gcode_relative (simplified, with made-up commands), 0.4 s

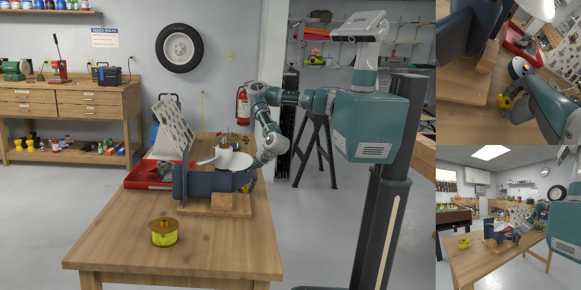R 416 -53 15, 0 0 -100, 95 -33 0, 22, tips 14 28 124, 24 65 125, 6 65 125, -10 40 66, -21 39 60. Camera 488 1075 557, 3 -95 -31, -100 -4 3

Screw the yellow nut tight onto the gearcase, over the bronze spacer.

G91 G1 X-0.5 Y-0.3 Z0.4 A0.0 B0.0 C0.0 S3.6
M100 (thumb) 1.5 18.6 -6.7
M100 (index) -1.8 -9.3 -3.0
M100 (middle) 0.0 -9.2 -3.2
M100 (ring) 0.0 0.0 -4.4
M100 (little) 1.0 1.0 -3.3
